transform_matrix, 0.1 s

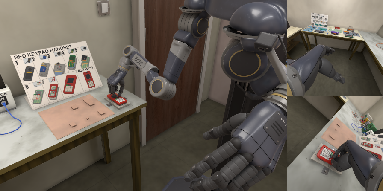R 425 -302 859, 1 0 -100, 82 57 1, 0, tips 14 34 122, 17 53 122, 7 44 70, -10 40 62, -21 40 56. L 245 421 1137, 61 -33 -72, -52 -85 -5, 96, tips 15 12 123, 21 -106 124, 4 -106 125, -13 -107 122, -28 -104 102. Base. Camera 365 670 1401, -7 -87 -49, -100 9 -1
right matrix: -0.570 0.822 0.010 0.425 0.822 0.570 -0.001 -0.302 -0.006 0.007 -1.000 0.859; gripper: 0.000; thumb: 0.014 0.034 0.122; index: 0.017 0.053 0.122; middle: 0.007 0.044 0.070; ring: -0.010 0.040 0.062; little: -0.021 0.040 0.056
left matrix: 0.595 -0.523 0.611 0.245 -0.409 -0.851 -0.330 0.421 0.692 -0.054 -0.720 1.137; gripper: 0.096; thumb: 0.015 0.012 0.123; index: 0.021 -0.106 0.124; middle: 0.004 -0.106 0.125; ring: -0.013 -0.107 0.122; little: -0.028 -0.104 0.102
base: 0.000 0.000 0.000

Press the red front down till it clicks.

right matrix: -0.573 0.819 0.011 0.427 0.819 0.573 0.006 -0.300 -0.001 0.012 -1.000 0.844; gripper: 0.016; thumb: 0.015 0.023 0.125; index: 0.015 0.067 0.126; middle: 0.007 0.043 0.073; ring: -0.010 0.040 0.065; little: -0.021 0.040 0.060
left matrix: 0.598 -0.523 0.608 0.247 -0.409 -0.851 -0.330 0.421 0.690 -0.051 -0.722 1.137
base: 0.000 0.000 0.001
